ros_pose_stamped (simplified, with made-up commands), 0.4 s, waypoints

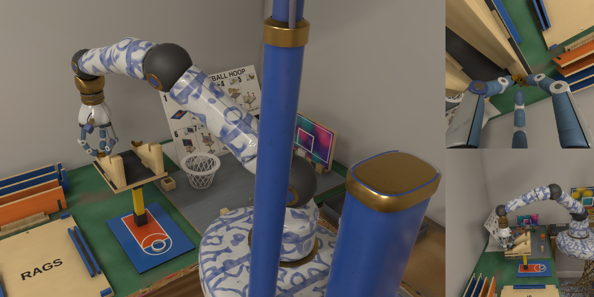R 571 251 1029, 0 0 -100, 84 54 0, 23, tips 0 -19 146, 18 9 147, -17 9 147. Base. Camera -461 493 1657, 72 -45 -53, -52 -85 1
pose: {position: {x: 0.5707, y: 0.2514, z: 1.0286}, orientation: {x: 0.481, y: 0.877, z: -0.001, w: 0.001}}
gripper: {position: 0.0231}
thumb: {thumb_x: 0.0000, thumb_y: -0.0193, thumb_z: 0.1465}
index: {index_x: 0.0180, index_y: 0.0095, index_z: 0.1472}
middle: {middle_x: -0.0165, middle_y: 0.0093, middle_z: 0.1465}
base: {forward: 0.0000, left: 0.0000, turn_left: 0.000}

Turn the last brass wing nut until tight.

pose: {position: {x: 0.5646, y: 0.2466, z: 1.0279}, orientation: {x: 0.808, y: 0.590, z: -0.002, w: 0.005}}
gripper: {position: 0.0210}
thumb: {thumb_x: 0.0000, thumb_y: -0.0183, thumb_z: 0.1464}
index: {index_x: 0.0157, index_y: 0.0096, index_z: 0.1467}
middle: {middle_x: -0.0165, middle_y: 0.0092, middle_z: 0.1466}
base: {forward: 0.0006, left: 0.0000, turn_left: 0.000}
